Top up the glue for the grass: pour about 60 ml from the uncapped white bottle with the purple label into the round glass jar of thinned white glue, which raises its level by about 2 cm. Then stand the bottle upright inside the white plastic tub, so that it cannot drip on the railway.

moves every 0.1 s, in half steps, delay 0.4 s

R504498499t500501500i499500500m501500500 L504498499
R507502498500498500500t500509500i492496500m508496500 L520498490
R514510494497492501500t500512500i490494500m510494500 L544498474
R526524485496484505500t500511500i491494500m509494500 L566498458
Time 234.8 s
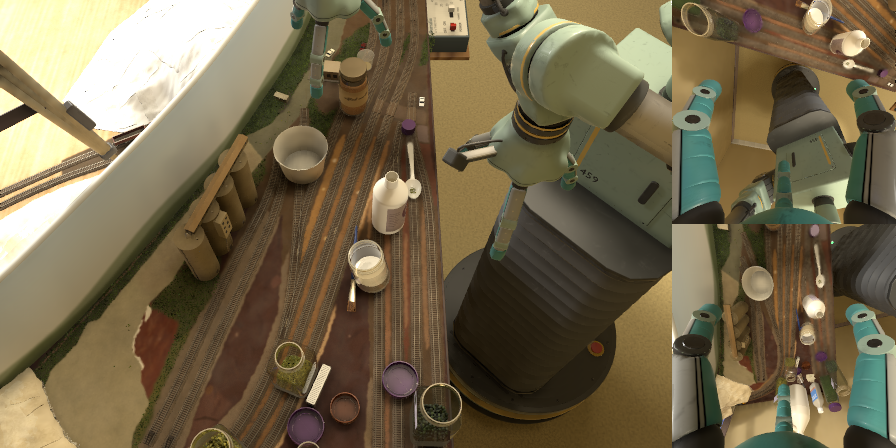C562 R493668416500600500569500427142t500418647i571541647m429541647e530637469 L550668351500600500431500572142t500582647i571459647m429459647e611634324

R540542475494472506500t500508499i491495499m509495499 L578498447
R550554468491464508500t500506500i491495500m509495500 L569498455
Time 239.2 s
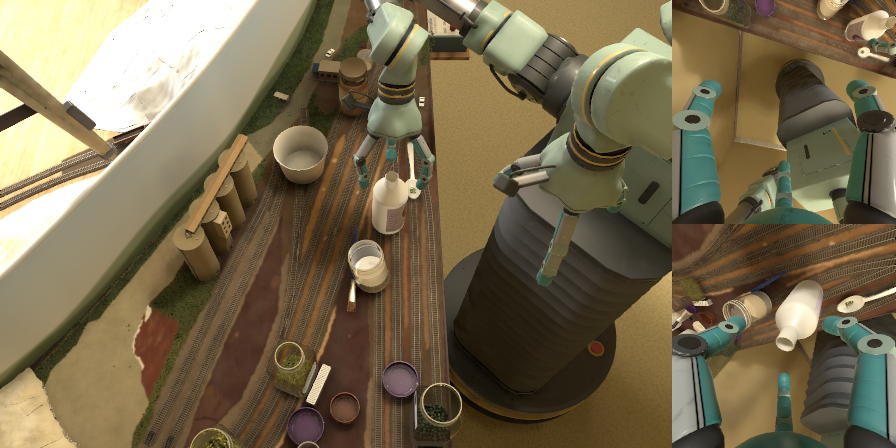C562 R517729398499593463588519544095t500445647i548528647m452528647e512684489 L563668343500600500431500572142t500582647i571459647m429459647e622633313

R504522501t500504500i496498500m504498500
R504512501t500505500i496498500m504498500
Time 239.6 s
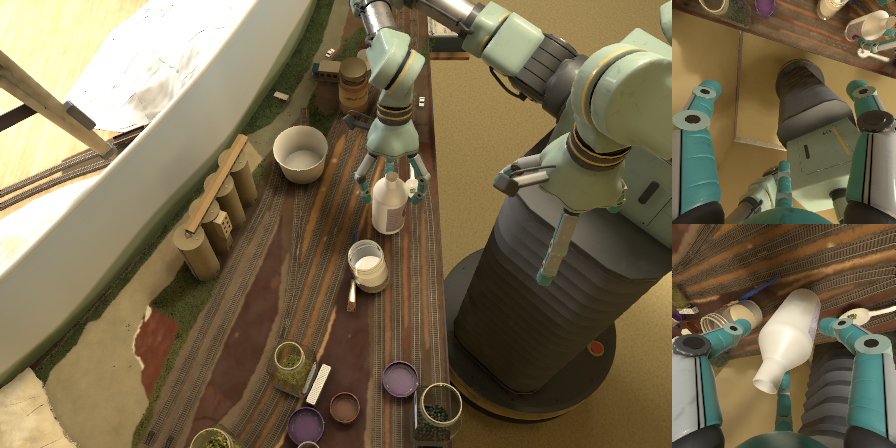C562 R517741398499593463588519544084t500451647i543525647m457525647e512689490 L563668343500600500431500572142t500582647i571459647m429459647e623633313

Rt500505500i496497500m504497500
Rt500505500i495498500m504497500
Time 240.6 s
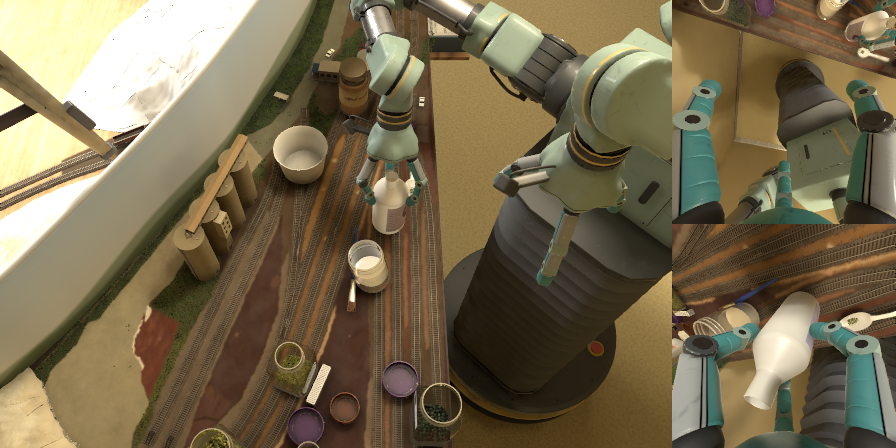C562 R517742398499593463588519544063t500462646i534520647m465520647e511690490 L563668343500600500431500572142t500582647i571459647m429459647e623633313

R504420499
R504418499
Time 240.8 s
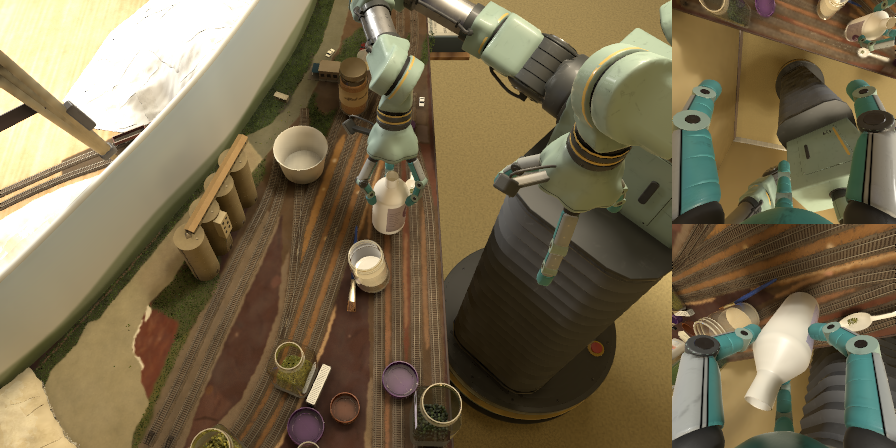C562 R517742398499593463588519544059t500464646i532518646m466520646e512689490 L563668343500600500431500572142t500582647i571459647m429459647e623633313

R504432499
R504454499
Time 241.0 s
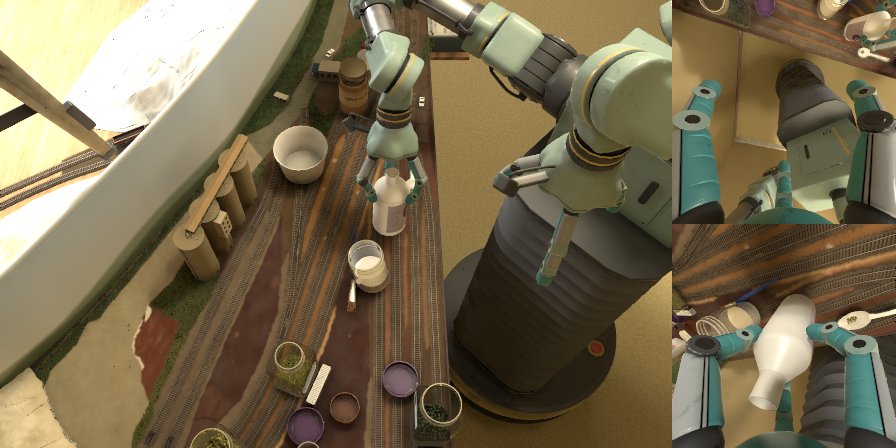C562 R517737398499593463588519544059t500464646i532518646m466520646e512688490 L563668343500600500431500572142t500582647i571459647m429459647e623633313

hold
Ri469485486m532479485
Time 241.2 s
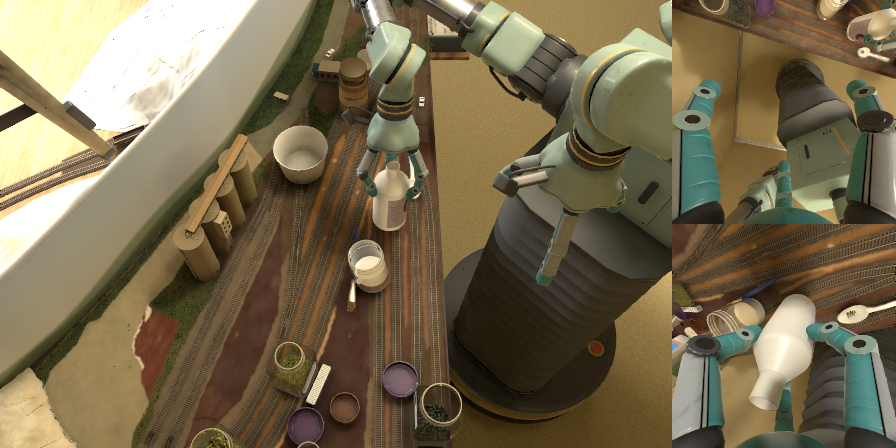C562 R517732398498593463588519544059t500464646i532518646m466520646e512685489 L563668343500600500431500572142t500582647i571459647m429459647e623633313

hold
hold
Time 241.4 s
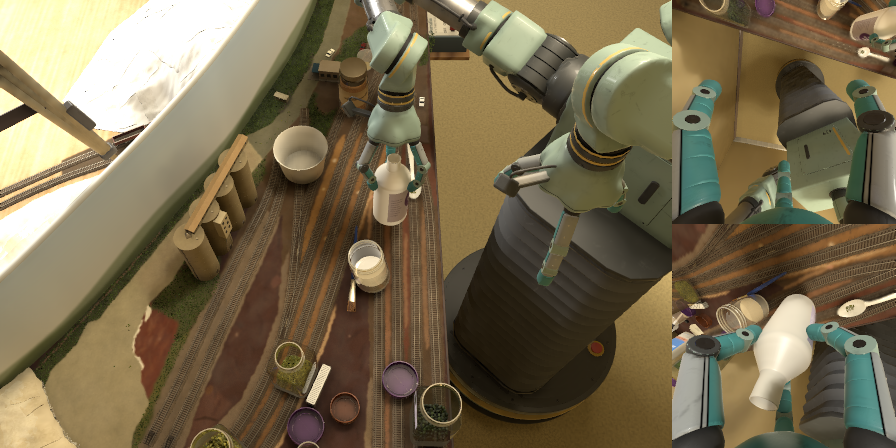C562 R517728398499593463588519544059t500464646i532518646m466520646e512684489 L563668343500600500431500572142t500582647i571459647m429459647e623633313

hold
R505494497502504501500
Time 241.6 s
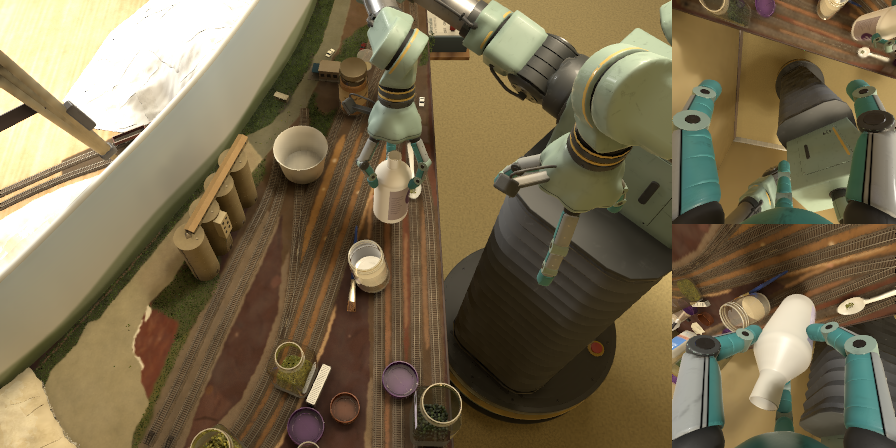C562 R517727398499593463588519544059t500464646i532518646m466520646e512683489 L563668343500600500431500572142t500582647i571459647m429459647e623633313

R506494494504508501500
R510494488510514501500
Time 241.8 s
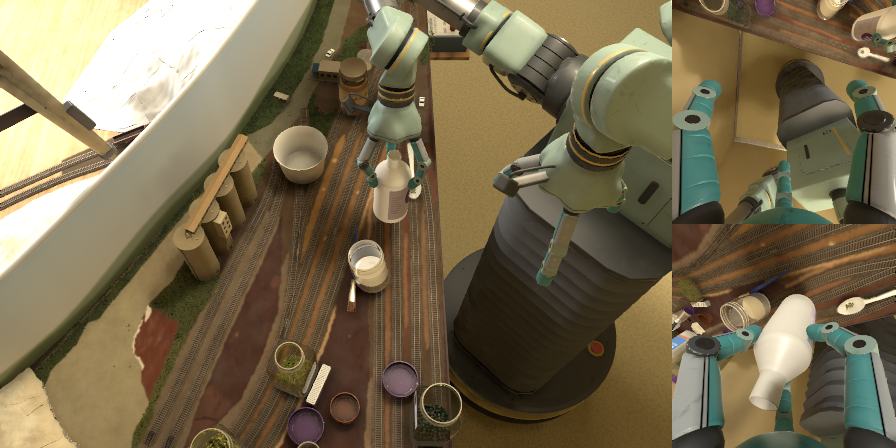C562 R517727398499593463588519544059t500464646i532518646m466520646e512683489 L563668343500600500431500572142t500582647i571459647m429459647e623633313

R512492481515522499500e485448449
R515490473520530498500
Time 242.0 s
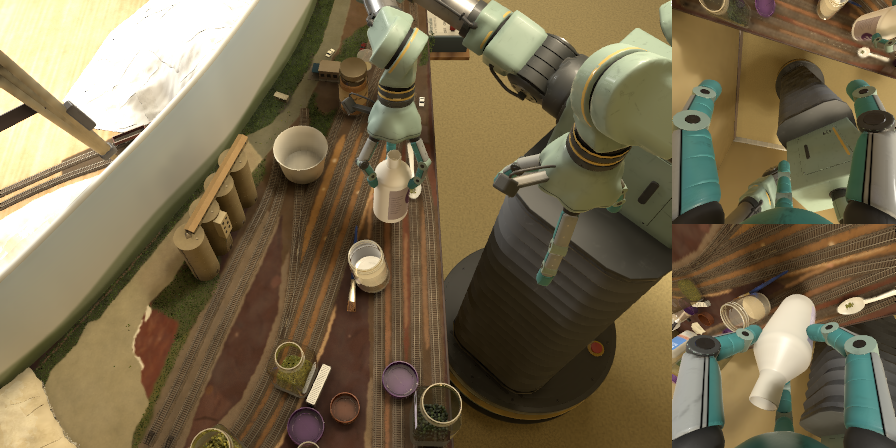C562 R517727398498593463588519543059t500464646i532518646m466520646e512683489 L563668343500600500431500572142t500582647i571459647m429459647e623633313

R517488468524536497500i469486486m532478484
R518488464525540495500
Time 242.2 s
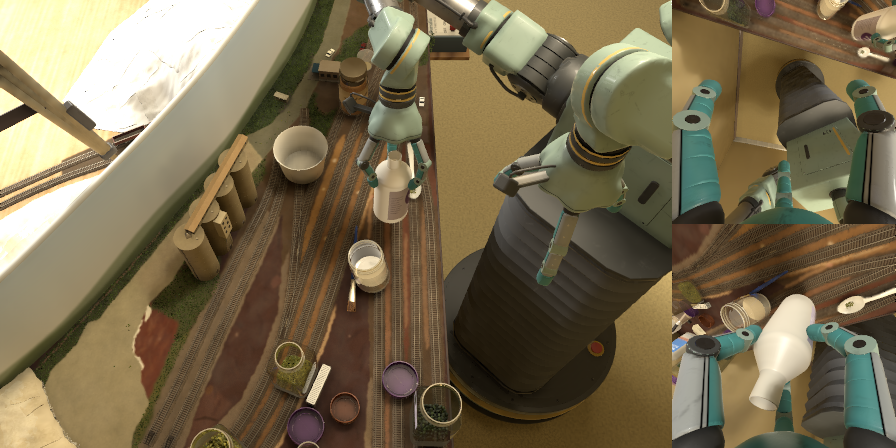C562 R517727398497594465589518541059t500464646i532518646m466520646e512680487 L563668343500600500431500572142t500582647i571459647m429459647e623633313

R518488464525540493500
R518490464526542491500
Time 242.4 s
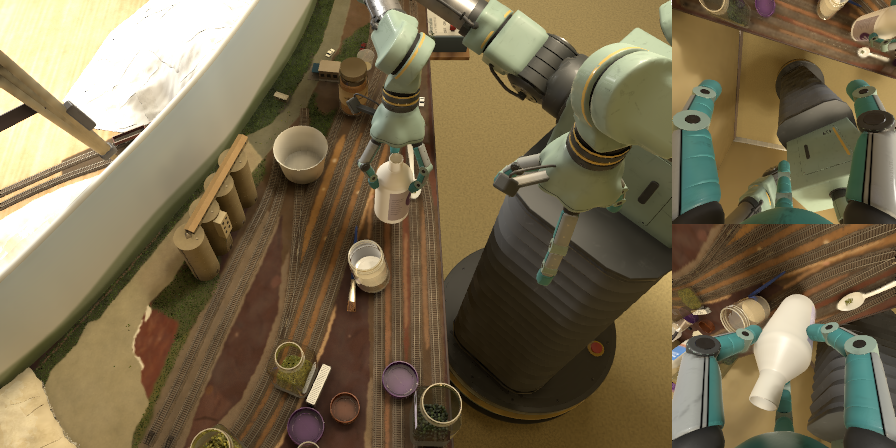C562 R518727396495595470592516536059t500464646i532518646m466520646e511675483 L563668343500600500431500572142t500582647i571459647m429459647e623633313

R515490465524540491500
R515490465525542489500
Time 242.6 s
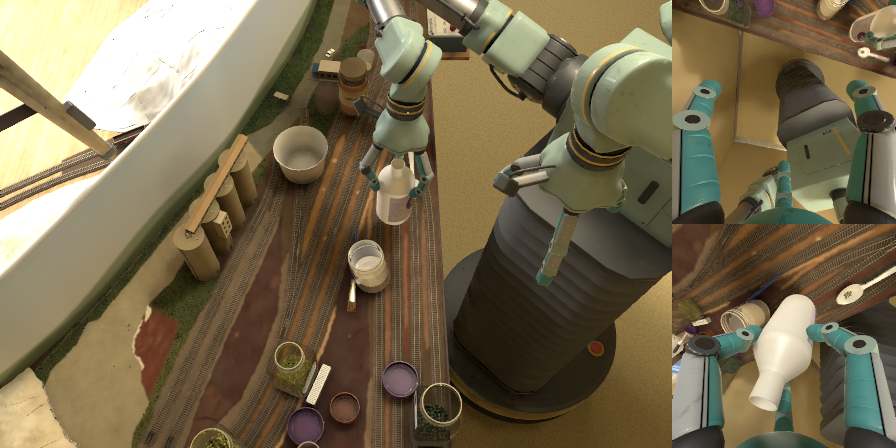C562 R519726393493598479596512524059t500464646i532518646m465519646e509669475 L563668342500600500431500572142t500582647i571459647m429459647e623633313

R513490464523542488500
R513490464523542486500e496474415
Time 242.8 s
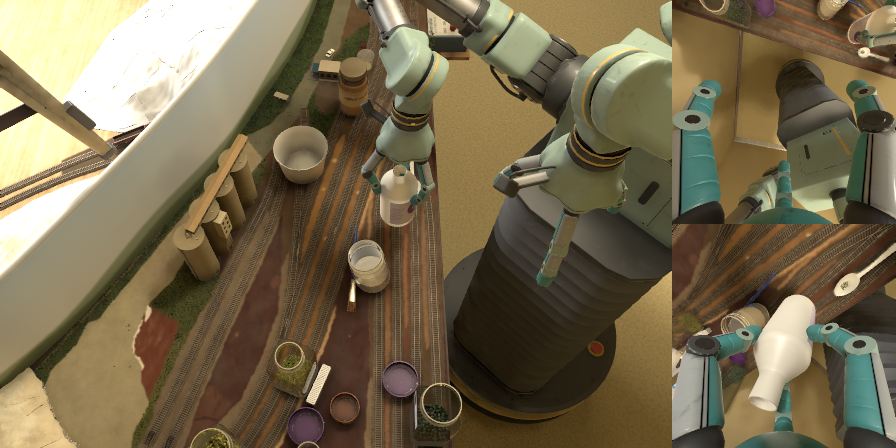C562 R520726390494599487599508514059t500464646i531519646m465519646e509663468 L563668342500600500431500572142t500582647i571459647m429459647e623633313

R513490464522540484500
R511492466522540484500
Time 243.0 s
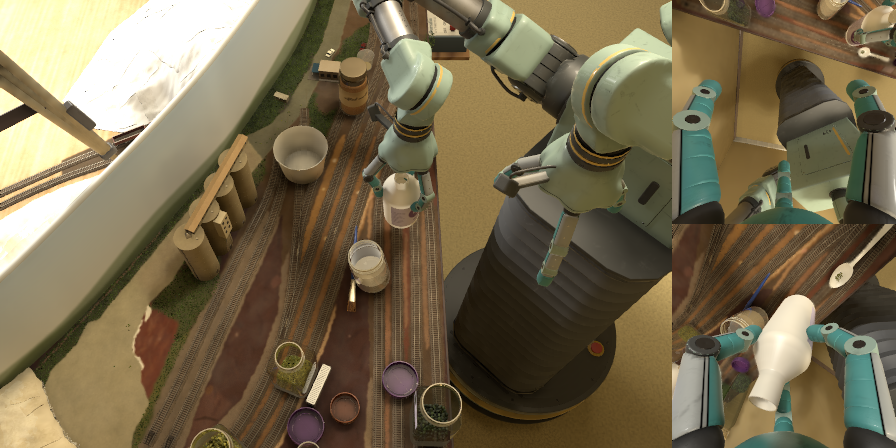C562 R521725388496600494600504503059t500464646i531519646m465519646e509659461 L563668343500600500431500572142t500582647i571459647m429459647e623633313

R511492466520540483500
R508494467519542481500
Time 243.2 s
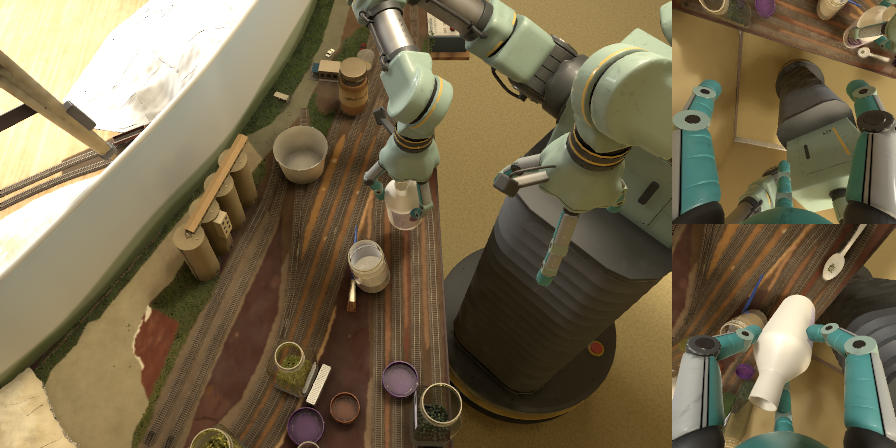C562 R522725385499600500600501492059t500464646i531519646m465519646e509656454 L563668343500600500431500572142t500582647i571459647m429459647e622633313

R508494467519542481500
R508494467517542478500
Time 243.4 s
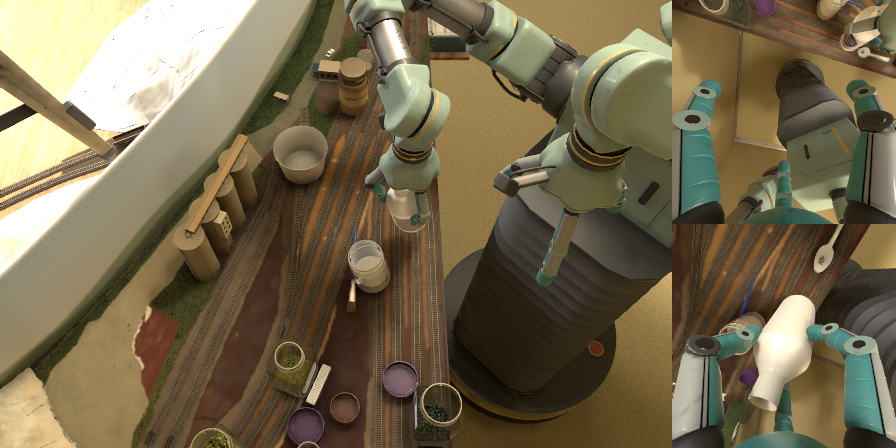C562 R522724382504600506598497481059t500464646i531519646m465519646e508655449 L563668342500600500431500572142t500582647i571459647m429459647e623633313

R508496469516540478500
R506498468514540477500e486522458
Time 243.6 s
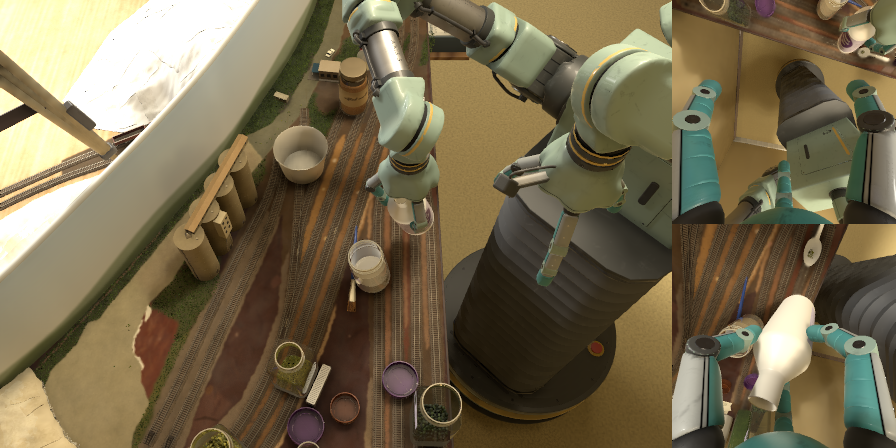C562 R523724381509599509596494473059t500464646i531519646m465519646e508654444 L563668342500600500431500572142t500582647i571459647m429459647e622633313

R505498470514542477500e484526464
R503498471512542476500
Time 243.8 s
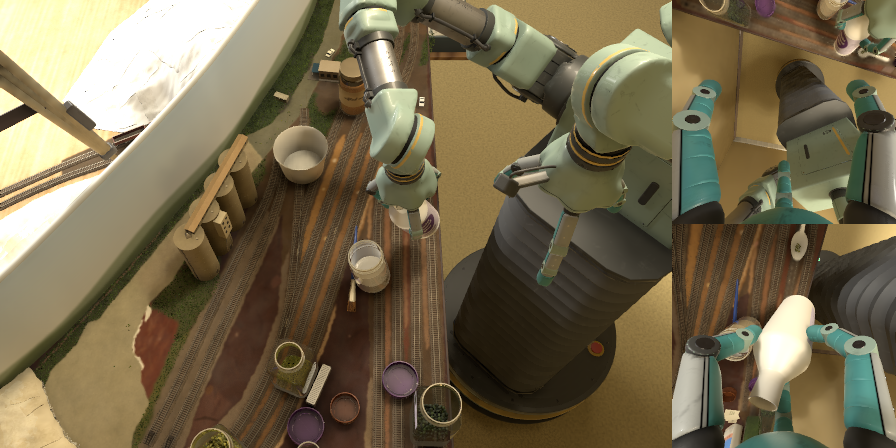C562 R524724378515598513592491461059t500464646i531519646m465519646e508654439 L563668343500600500431500572142t500582647i571459647m429459647e622633313

R503500471510542476500
R502500473508542473500
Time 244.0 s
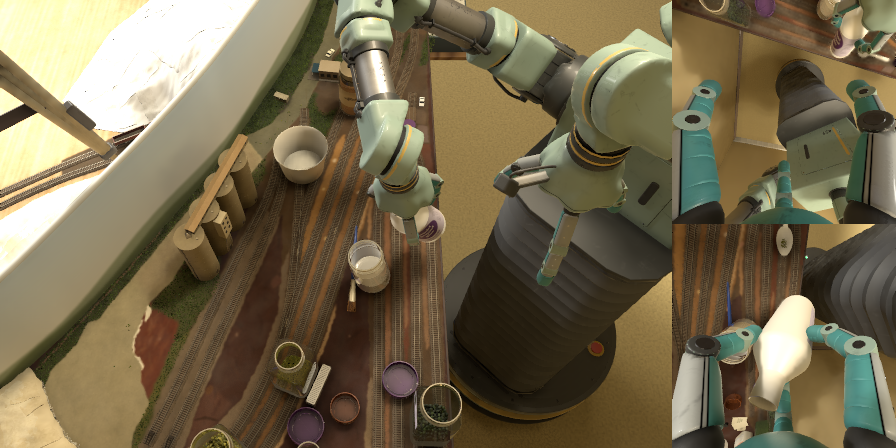C562 R524724375525596515585486449059t500464646i531519646m465519646e507655436 L563668343500600500431500572142t500582647i571459647m429459647e622633313

R502502473508542473500
R500502475507542473500
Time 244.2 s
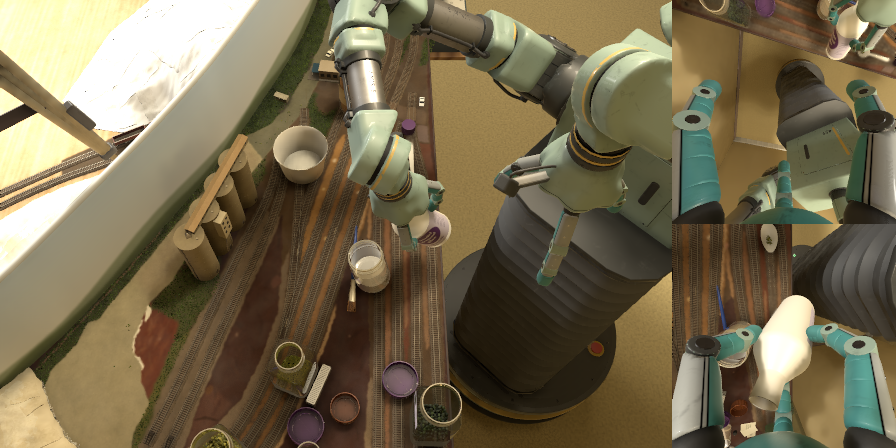C562 R524724373531594515579483441059t500464646i531519646m464519646e506657434 L563668343500600500431500572142t500582647i571459647m429459647e622633313

R500504475505540472500
R497504476502540473500i471486487m533480485
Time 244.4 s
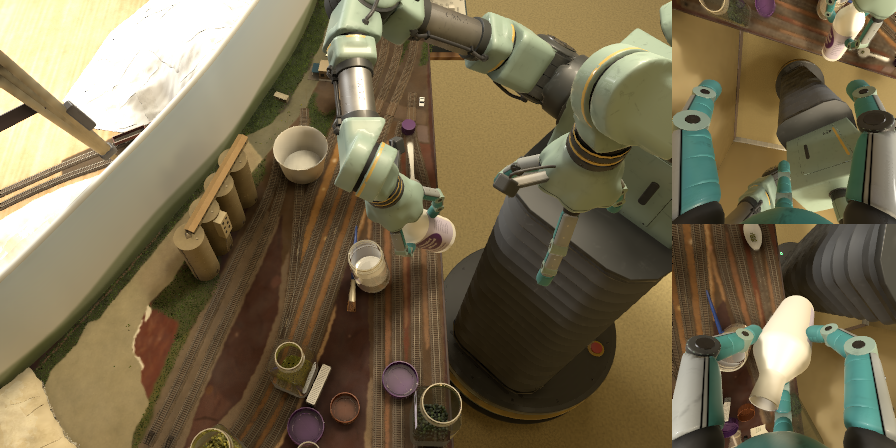C562 R524724371539591513571480432059t500464646i531519646m464519646e505659433 L563668343500600500431500572142t500582647i571459647m429459647e622633313

R497506478500540473500e479548508
R497506478500542473500
